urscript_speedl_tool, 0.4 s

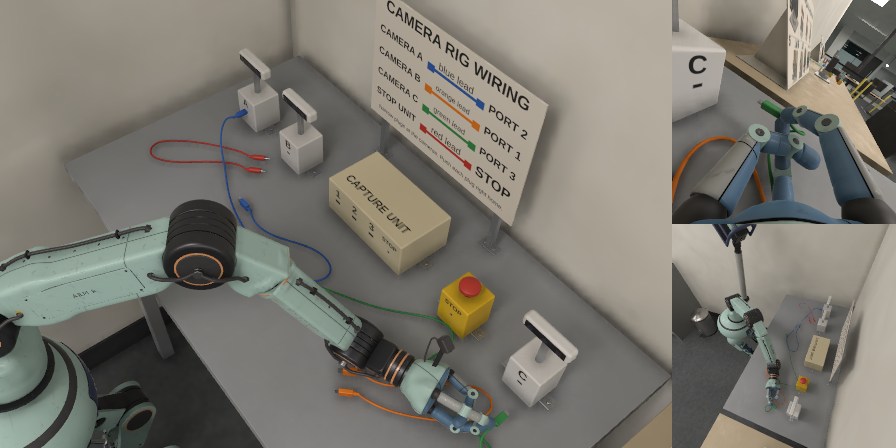R 247 1102 487, 84 8 -54, -55 5 -84, 11, tips 0 28 101, 6 1 144, -6 1 144. Base. Camera 2010, 0 77 63, 100 0 0

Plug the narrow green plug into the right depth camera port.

speedl(in_tool([-0.024, -0.123, -0.024, -0.08, 0.08, -0.05]), a=5)
rq_move(213)
set_thumb([0.000, 0.000, 0.000])
set_index([0.000, 0.000, 0.000])
set_middle([0.000, 0.000, 0.000])
set_base([0.000, 0.000, 0.000])
